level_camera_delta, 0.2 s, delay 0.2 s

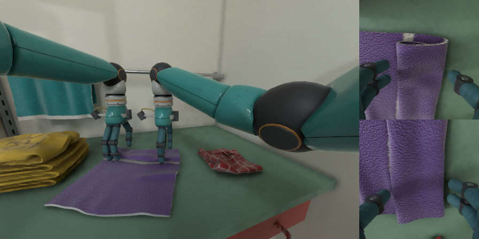R -49 197 366, 0 100 -3, 5 3 100, 81, tips 0 -50 145, 12 49 147, -12 48 147. L -195 195 376, 1 100 -3, 7 3 100, 81, tips 0 50 145, 12 -49 147, -12 -48 147. Base. Head -14 14. Camera 1087, 0 24 97, 100 0 0

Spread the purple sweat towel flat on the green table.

R500509500500500500501t500500500i500500500m500500500 L500508500500500500501t500499500i500499500m500500500
